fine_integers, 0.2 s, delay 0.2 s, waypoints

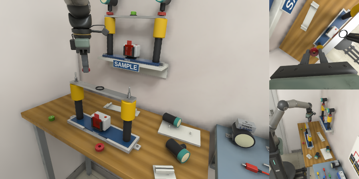R 218 -503 243, 2 -7 -100, -69 72 -6, 30. Base. Camera -216 -95 394, 41 -83 -38, -88 -46 7
21763,-50334,24280,11623,-29073,1056,3002,0,0,0

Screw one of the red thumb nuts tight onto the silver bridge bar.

22841,-45825,26306,13821,-28220,-9,0,3,12,0
